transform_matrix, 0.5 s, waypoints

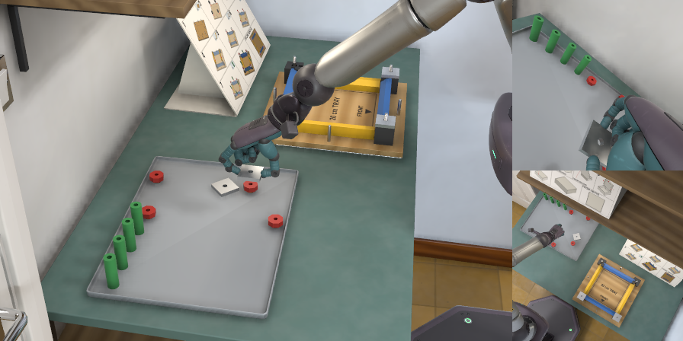R 618 159 910, 0 0 -100, 100 -1 0, 25, tips 16 20 107, 16 74 108, 6 45 63, -10 43 56, -22 42 51. Base. Camera 399 1341 1755, 14 -81 -57, -98 -18 0
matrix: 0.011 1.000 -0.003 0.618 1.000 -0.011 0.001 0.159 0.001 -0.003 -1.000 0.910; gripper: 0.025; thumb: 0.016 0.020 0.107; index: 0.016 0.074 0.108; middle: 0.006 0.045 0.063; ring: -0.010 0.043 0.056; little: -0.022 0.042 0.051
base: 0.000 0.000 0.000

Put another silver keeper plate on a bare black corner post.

matrix: 0.011 1.000 -0.003 0.618 1.000 -0.011 0.002 0.159 0.002 -0.003 -1.000 0.909; gripper: 0.010; thumb: 0.017 0.028 0.105; index: 0.018 0.066 0.105; ring: -0.010 0.044 0.055
base: -0.002 -0.153 0.004
